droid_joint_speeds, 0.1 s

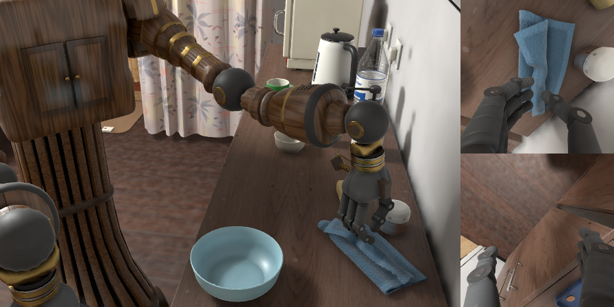R joints 52 0 60 0 -112 -90, 699 -237 853, 0 0 -100, 0 100 0, 126, tips 0 -75 145, 23 74 147, 0 74 147, -23 74 147. L joints 67 9 34 -2 -94 -108, 770 360 876, 10 11 -99, 16 98 13, 12, tips 0 16 145, 23 -14 147, 0 -14 147, -23 -13 147. Torso joints 671. Camera 1202 -276 1446, -72 50 -49, 57 82 0

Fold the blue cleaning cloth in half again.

[0.00, 0.00, 0.00, 0.00, 0.00, 0.00, 0.00, 0.000, 0.000, 0.000, 0.000, 0.000, 0.000, 0.000, 0.000, 0.000, 0.000, 0.000, 0.000, -0.33, -0.02, 0.43, 0.24, -0.10, 0.10, 0.98, 0.000, -0.023, 0.000, 0.000, 0.017, 0.001, 0.000, 0.028, 0.001, 0.000, 0.028, 0.001, 0.001]
